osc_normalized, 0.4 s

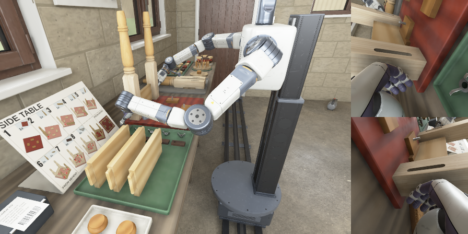R 688 -256 818, 57 9 -82, -4 100 8, 60, tips 15 9 124, 21 84 126, 4 83 125, -13 85 121, -27 87 109. L 687 226 819, 57 -9 -82, 5 100 -8, 59, tips 15 -10 124, 21 -85 126, 4 -83 125, -12 -85 121, -27 -84 111. Base. Camera 215 994 1284, 22 -85 -47, -97 -23 -3

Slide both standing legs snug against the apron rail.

[0.004, -0.062, 0.000, 0.000, 0.000, 0.000, -0.31, 0.000, 0.000, 0.000, 0.000, 0.000, 0.000, -0.001, 0.006, 0.001, 0.000, 0.000, 0.000, 0.000, 0.000, 0.000, 0.006, 0.064, -0.003, 0.000, 0.000, 0.000, -0.32, 0.000, 0.000, 0.000, 0.000, 0.000, 0.000, 0.001, -0.007, -0.005, 0.000, 0.000, 0.000, 0.000, 0.000, 0.000, 0.000, 0.000, 0.000]
